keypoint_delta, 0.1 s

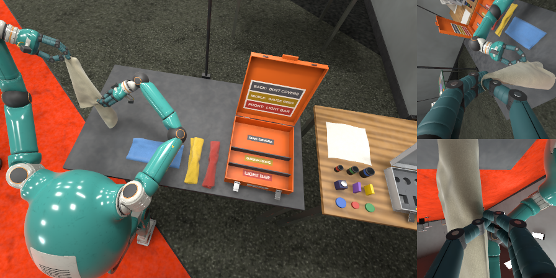R -476 857 638, -87 45 -20, 14 -16 -98, 0, tips 0 0 144, 12 2 146, -12 3 146. L -535 626 682, 75 65 13, -56 73 -40, 0, tips 0 2 145, 12 -4 146, -12 -4 147. Base. Camera 1124, 4 89 46, 100 -5 0

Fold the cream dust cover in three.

R510494496501506511501505502t500525482i500480489m500479488 L500500500498503498503496502t500472481i500522487m500523487 B500500500
